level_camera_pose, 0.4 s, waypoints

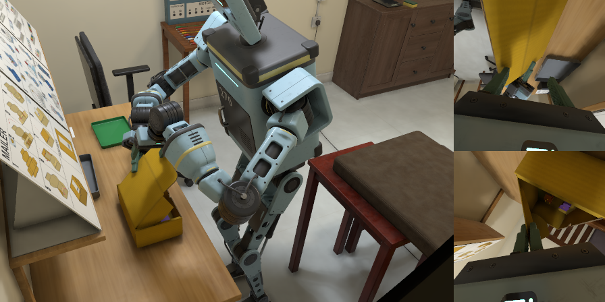R -256 917 1083, 2 43 -90, 66 67 33, 6. L -206 817 1041, -34 89 30, -89 -20 -41, 79. Base. Camera 1883, 3 61 80, 100 -5 0
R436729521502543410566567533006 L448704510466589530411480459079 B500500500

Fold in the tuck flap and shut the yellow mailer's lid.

R435729521501543410567567533000 L451714511466589531411480459087
